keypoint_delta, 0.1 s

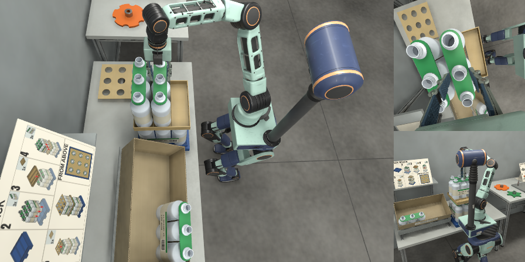R -84 807 608, -1 100 0, 100 1 5, 55. Base. Camera 1941, 8 91 41, 100 -9 0

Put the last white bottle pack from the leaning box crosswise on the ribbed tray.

R501472491499499499499500500
